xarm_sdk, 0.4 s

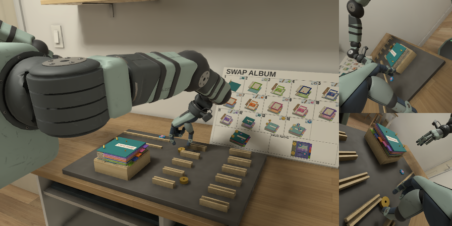R 584 -138 55, -1 1 -100, -24 97 1, 23, tips 12 15 104, 13 64 105, 5 37 62, -8 33 56. L 458 179 140, 0 -1 -100, 1 100 -1, 81, tips 13 11 103, 20 -89 104, 5 -89 105, -8 -34 55. Base. Camera -209 -526 470, 83 45 -33, 47 -88 -3
right.set_servo_cartesian([583.8, -138.2, 55.1, 179.5, -0.2, -166.0])
right.set_gripper_position(242)
right.move_thumb(12.4, 14.7, 104.3)
right.move_index(12.8, 63.7, 105.3)
right.move_middle(5.4, 36.8, 62.5)
right.move_ring(-8.3, 33.5, 55.6)
left.set_servo_cartesian([457.8, 178.7, 140.1, -179.6, 0.2, 179.7])
left.set_gripper_position(850)
left.move_thumb(12.5, 10.6, 103.2)
left.move_index(19.9, -89.2, 104.3)
left.move_middle(5.1, -89.5, 105.4)
left.move_ring(-8.4, -33.9, 55.1)
base.move(0.0, 0.0, 0.0)

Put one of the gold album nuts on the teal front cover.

right.set_servo_cartesian([584.6, -139.3, 50.5, 179.5, -0.1, -165.2])
right.move_thumb(12.6, 14.7, 104.3)
right.move_middle(5.4, 36.8, 62.6)
right.move_ring(-8.3, 33.5, 55.7)
left.set_servo_cartesian([457.2, 179.1, 140.3, -179.5, 0.2, 179.7])
left.move_thumb(12.6, 10.7, 103.3)
left.move_index(19.6, -89.4, 103.9)
left.move_middle(5.3, -90.0, 105.3)
left.move_ring(-8.4, -33.5, 54.7)
